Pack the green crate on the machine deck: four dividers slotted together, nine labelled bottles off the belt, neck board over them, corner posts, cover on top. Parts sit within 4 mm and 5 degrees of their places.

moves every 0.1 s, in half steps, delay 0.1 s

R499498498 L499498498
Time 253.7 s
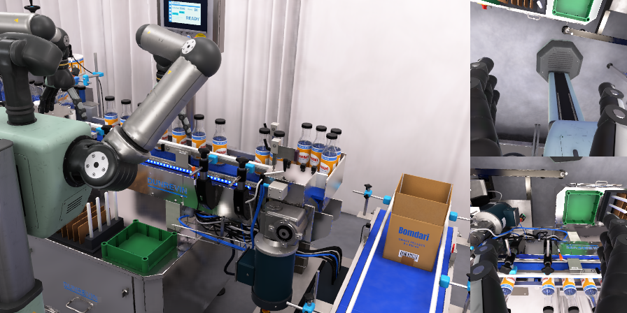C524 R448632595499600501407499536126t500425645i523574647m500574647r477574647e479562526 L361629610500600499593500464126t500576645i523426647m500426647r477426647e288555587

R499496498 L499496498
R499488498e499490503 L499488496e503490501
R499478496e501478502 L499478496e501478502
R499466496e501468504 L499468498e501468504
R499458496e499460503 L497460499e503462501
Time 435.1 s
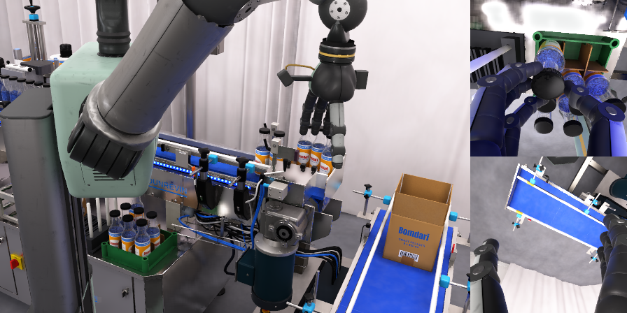C524 R541579442501600501491499600126t500425645i523574647m500574647r477574647e494510383 L403732667498600504590503456034t500525644i523484646m500473646r477496646e428600622

L498524501
L497508499
hold
hold
hold
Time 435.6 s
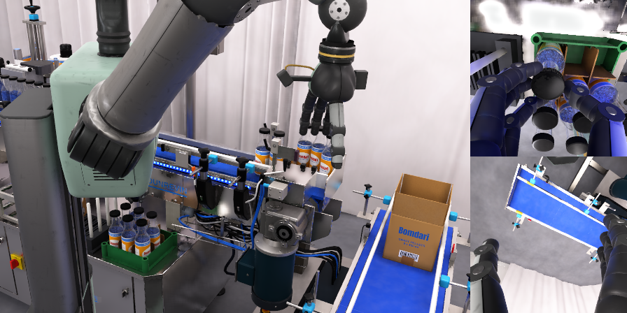C524 R541579442501600501491499600126t500425645i523574647m500574647r477574647e494510383 L403739667498600504590503456034t500525644i523484646m500473646r477496646e427609618

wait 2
L497498497
L499500496
L499504496500500500500
L499502498
hold
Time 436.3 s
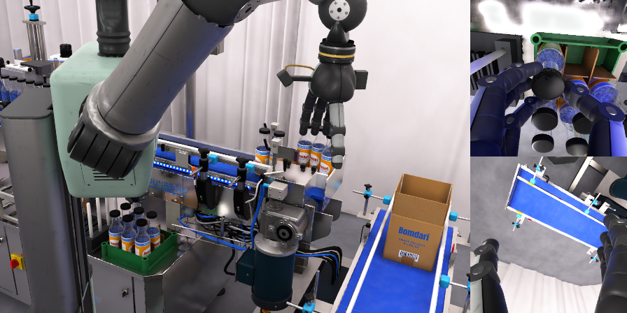C524 R541579442500600501491499600126t500425645i523574647m500574647r477574647e494510383 L403740667498600504590503456034t500525644i523484646m500473646r477496646e427610617

Li500516493m500515495
hold
hold
L497492499
L497488499
L499490498
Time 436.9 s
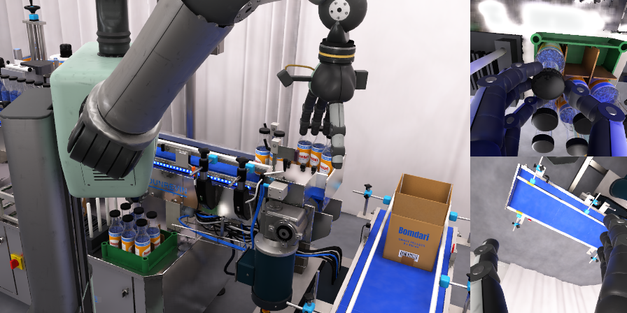C524 R541579442500600501491499600126t500425645i523574647m500574647r477574647e494510383 L403740667498600504590503456034t500525644i523484646m500474646r477496646e426610617

hold
hold
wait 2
L499498498
L499502498498500501500
L499504496
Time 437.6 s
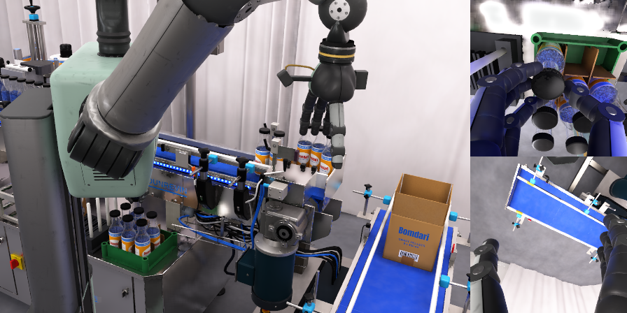C524 R541579442500600501491499600126t500425645i523574647m500574647r477574647e494510383 L403739667498600504590503456034t500525644i523484646m500474646r477496646e427609618

hold
hold
L498496501
hold
hold
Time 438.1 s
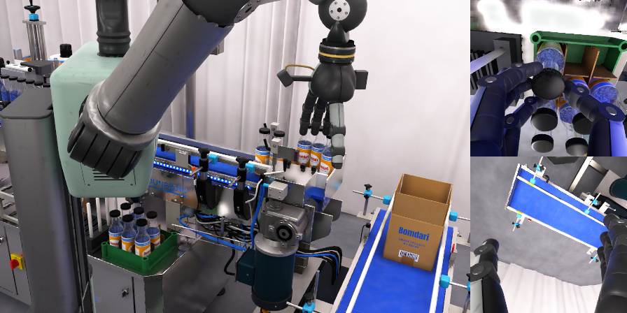C524 R541579442500600501491499600126t500425645i523574647m500574647r477574647e494510383 L403740667498600503590503456034t500525644i523484646m500474646r477496646e426611617

Lt500483495i500513495m500511497r500502499
Lt500494499i500504499m500504499r500501500
Lt500501500i500499500m500499500r500499500
hold
Lm500499500r500499500
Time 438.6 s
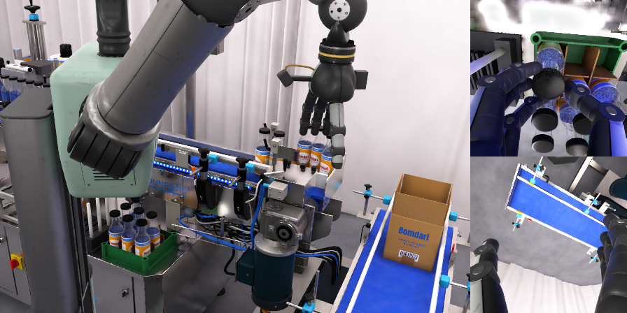C524 R541579442500600501491499600126t500425645i523574647m500574647r477574647e494510383 L403740667498600503590503456038t500527645i523482647m500472646r477495647e426611617

Lt500500499i500500499m500499500r500498500
Lt500502500i500498500m500497500r500496500
Lt500507500i500491500m500494500r500490500
Lt500510500i500485499m500491500r500481499
Lt500511500i500482499m500490500r500481499
Lt500507500i500490500m500494500r500481500
